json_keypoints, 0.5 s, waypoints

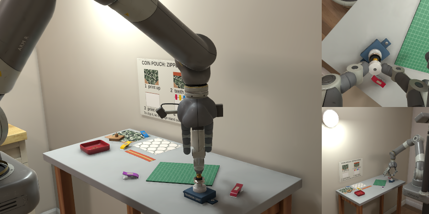R 539 -203 101, 0 0 -100, 72 70 0, 19, tips 0 -23 175, 30 100 174, 0 19 177, -30 106 171. Base. Camera -153 -856 476, 64 73 -23, 74 -67 -6
{"arm": {"points": [538.5, -203.2, 220.9, 524.6, -216.1, 100.9, 552.4, -189.0, 101.0], "thumb": [0.0, -22.8, 175.3], "index": [30.3, 100.2, 174.2], "middle": [0.0, 19.4, 177.4], "ring": [-30.3, 106.1, 171.4]}, "base": [0.0, 0.0, 0.000]}

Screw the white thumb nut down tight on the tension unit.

{"arm": {"points": [538.3, -203.7, 221.1, 527.1, -200.2, 101.1, 550.5, -206.5, 101.1], "thumb": [0.0, -12.3, 171.6], "index": [30.3, 95.0, 176.1], "middle": [0.0, 3.8, 171.4], "ring": [-30.3, 108.2, 170.5]}, "base": [-0.1, 0.0, 0.000]}
